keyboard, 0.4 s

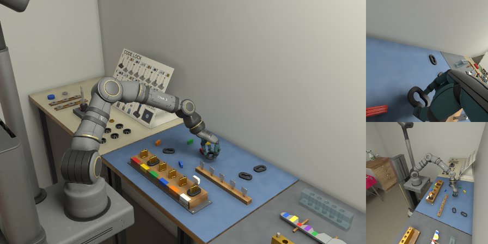R 113 788 1218, 0 100 0, 93 0 -38, 17, tips 13 19 104, 13 60 105, 5 37 57. Base. Camera 823, 0 47 88, 100 -1 0

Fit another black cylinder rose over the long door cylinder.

> a55 r47 s56 e10 x15 middle 0 0 -3
